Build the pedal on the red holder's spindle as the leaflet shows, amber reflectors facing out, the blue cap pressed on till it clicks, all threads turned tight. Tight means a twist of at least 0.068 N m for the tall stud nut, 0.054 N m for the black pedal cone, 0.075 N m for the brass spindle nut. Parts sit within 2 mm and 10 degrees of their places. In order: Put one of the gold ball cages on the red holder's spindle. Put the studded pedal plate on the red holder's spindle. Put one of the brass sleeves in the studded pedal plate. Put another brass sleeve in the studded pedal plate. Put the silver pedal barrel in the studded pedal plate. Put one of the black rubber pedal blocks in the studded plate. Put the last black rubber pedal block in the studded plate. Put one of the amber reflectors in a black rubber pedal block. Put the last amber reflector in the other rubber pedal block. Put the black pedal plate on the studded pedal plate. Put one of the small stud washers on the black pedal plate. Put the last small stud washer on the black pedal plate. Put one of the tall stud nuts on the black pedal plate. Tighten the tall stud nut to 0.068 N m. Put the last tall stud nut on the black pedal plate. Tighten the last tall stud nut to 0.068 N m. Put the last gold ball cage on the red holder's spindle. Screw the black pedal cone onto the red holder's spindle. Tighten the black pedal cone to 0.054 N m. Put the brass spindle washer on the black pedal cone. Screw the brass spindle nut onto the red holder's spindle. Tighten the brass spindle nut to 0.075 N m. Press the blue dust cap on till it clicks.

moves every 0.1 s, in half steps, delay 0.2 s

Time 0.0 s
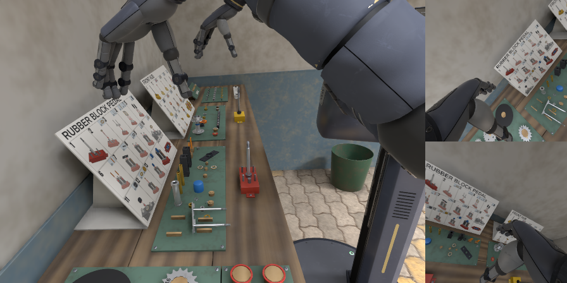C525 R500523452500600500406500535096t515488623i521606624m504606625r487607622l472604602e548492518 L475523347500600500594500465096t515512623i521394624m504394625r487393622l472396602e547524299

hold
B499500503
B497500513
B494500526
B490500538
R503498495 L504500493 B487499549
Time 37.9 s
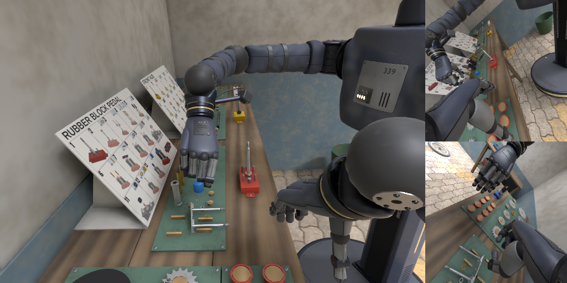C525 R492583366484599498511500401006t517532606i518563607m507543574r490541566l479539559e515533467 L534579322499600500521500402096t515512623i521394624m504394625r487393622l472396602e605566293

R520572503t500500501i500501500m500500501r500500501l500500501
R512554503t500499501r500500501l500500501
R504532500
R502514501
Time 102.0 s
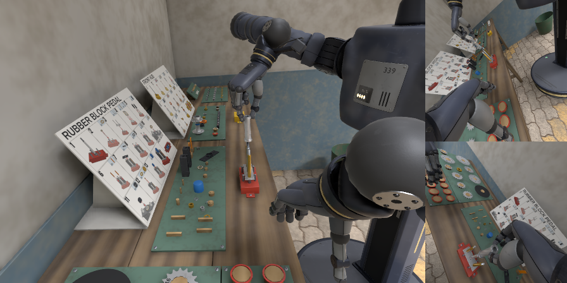C525 R519560412500600500412500453008t515530624i515562626m506544566r490542558l478541553e527506504 L534579322499600500521500402096t515512623i521394624m504394625r487393622l472396602e605565293

R500506500e502496501
hold
hold
hold
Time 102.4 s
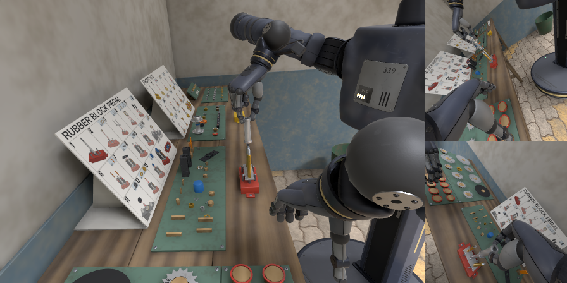C525 R519561412500600500412500453008t515530624i515562626m506544566r490542558l478541553e527506504 L534579322499600500521500402096t515512623i521394624m504394625r487393622l472396602e605565293

hold
hold
R503508499499500502500
R504516500500500504500
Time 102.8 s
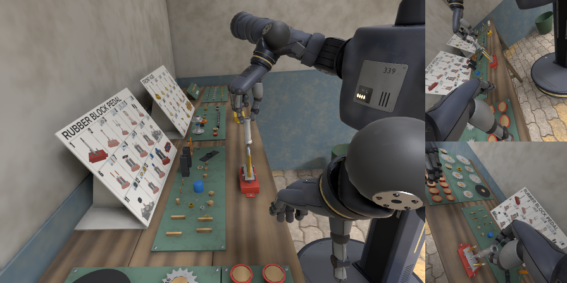C525 R519561412500600500412500453008t515530624i515562626m506544566r490542558l478541553e527506504 L534579322499600500521500402096t515512623i521394624m504394625r487393622l472396602e605565293

R504522500501500506500
R504528500501500506500
R504540500
R503550499
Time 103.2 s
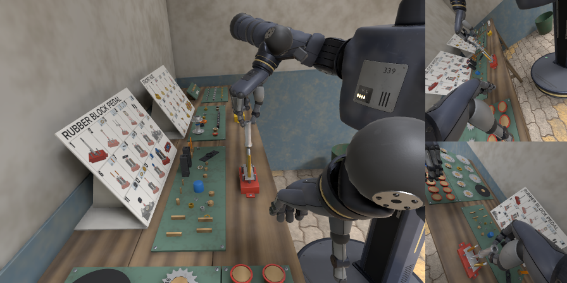C525 R520564412497600500412498453008t515530624i515562626m506544566r490542558l478541553e526507503 L534579323499600500521500402096t515512623i521394624m504394625r487393622l472396602e605565293

R500554500
R500556500e489524491
R500552500
R502544501
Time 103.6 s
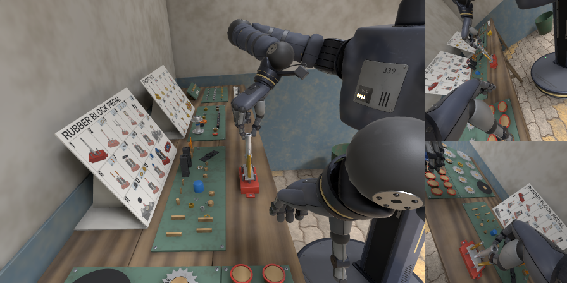C525 R520576412496600501412497453008t515530624i515562626m506544566r490542558l478541553e523513501 L534579322499600500521500402096t515512623i521394624m504394625r487393622l472396602e605565293

R500530500
R500518500
hold
hold
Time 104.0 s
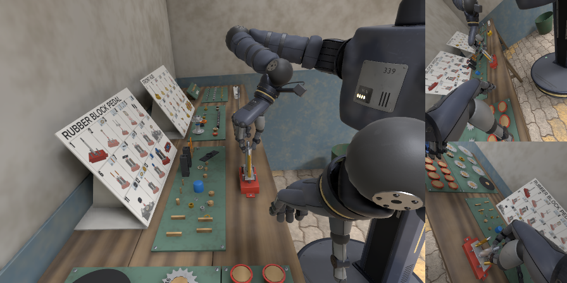C525 R520584412496600501412497453008t515530624i515562626m506544566r490542558l478541553e522517500 L534579323499600500521500402096t515512623i521394624m504394625r487393622l472396602e605565293

hold
hold
Rt501506499i501493498
R500500500t500502500i500498500
Rt500499500i500501500
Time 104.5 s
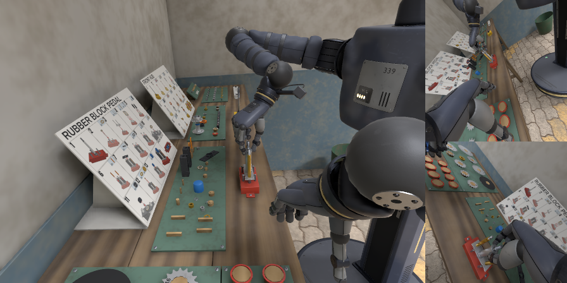C525 R520585412496600501412497453008t515530624i515562626m506544566r490542558l478541553e522517500 L534579322499600500521500402096t515512623i521394624m504394625r487393622l472396602e605565293

Rt500498500i500502500
Rt500497499i500503499
Rt500496500i499504500
Rt500496500i499507500m500499503r500499503l500500502
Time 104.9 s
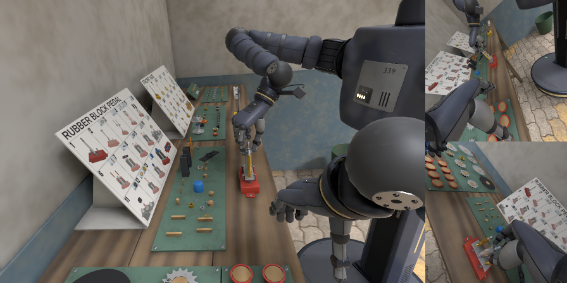C525 R520585412496600501412497453011t515528625i515564626m506544566r490542558l478541553e522518500 L534579322499600500521500402096t515512623i521394624m504394625r487393622l472396602e605565293

Rt501498500i500505500m500500505r500499505
Ri500502499r500500504l501498503
Rm500501504r500501503l501498503
Rm500500502r500500502l501499503
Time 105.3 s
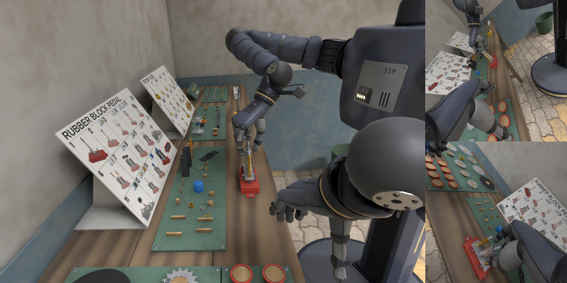C525 R520585412496600501412497453017t515524624i515570626m506543569r490541562l478541555e522518500 L534579322499600500521500402096t515512623i521394624m504394625r487393622l472396602e605565293

Rm500500502r500500502
Rm500500502l500500502
Rm500500502r500500501
Rm500500502r500499501
R500498500m500500502
R500486500m500501502
R500468500t500498500i500501500
